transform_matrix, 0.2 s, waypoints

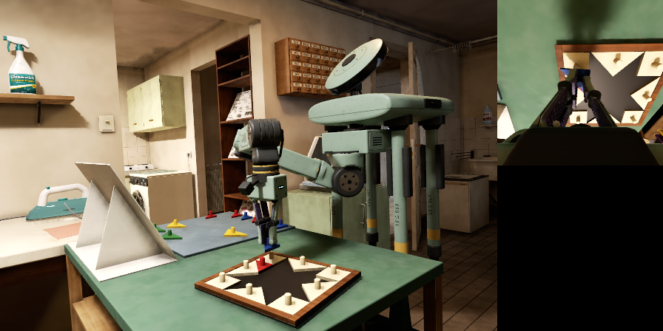R 707 159 74, -1 -1 -100, -20 98 0, 9. Base. Camera 1194 773 294, -58 -81 -6, -81 58 -5
matrix: -0.980 -0.201 -0.011 0.707 -0.200 0.980 -0.005 0.159 0.011 -0.003 -1.000 0.074; gripper: 0.009
base: 0.000 0.000 0.000

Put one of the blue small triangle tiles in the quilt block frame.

matrix: -0.987 -0.158 0.002 0.779 -0.158 0.987 -0.002 0.242 -0.001 -0.002 -1.000 0.074; gripper: 0.000
